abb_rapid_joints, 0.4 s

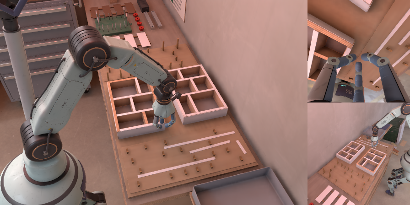R joints -12 22 109 -2 41 104, 439 101 97, 0 1 -100, -1 -100 -1, 15, tips 0 -15 146, 14 8 147, -14 8 147. Torso joints 274. Base. Camera 197 -683 1079, 17 67 -72, 97 -25 0
MoveAbsJ [-12.3,22.3,109.0,-1.6,40.9,103.9], vmax, fine, tool0;
g_MoveTo 15.1;
Set_thumb [0.0,-15.2,146.4];
Set_index [13.7,7.8,146.6];
Set_middle [-13.6,7.7,146.5];
Set_torso [274.3];
Set_base [0.0,0.0,0.0];

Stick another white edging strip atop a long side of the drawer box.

MoveAbsJ [-6.2,32.4,91.2,-0.5,48.2,97.0], vmax, fine, tool0;
g_MoveTo 14.6;
Set_thumb [0.0,-14.6,146.7];
Set_index [13.1,7.1,146.8];
Set_middle [-12.8,7.2,146.7];
Set_base [0.0,0.1,0.0];
